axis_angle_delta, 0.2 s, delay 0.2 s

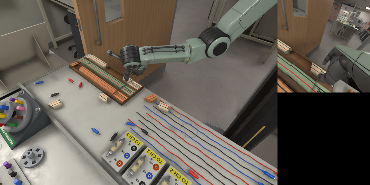R 584 275 68, 28 -1 -96, -6 -100 0, 24, tips 19 26 148, 20 85 150, 8 53 82, -13 49 74. Base. Camera 235 853 637, 32 -62 -72, -87 -48 3

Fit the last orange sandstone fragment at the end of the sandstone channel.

position: -3.9 0.9 0.8; rotation: -0.03 0.22 0.97 17.4; gripper: 2.5; thumb: 0.0 -0.1 0.0; index: 0.0 0.2 0.0; middle: 0.0 0.0 0.6; ring: 0.0 0.0 0.5
base: 0.0 0.0 0.0
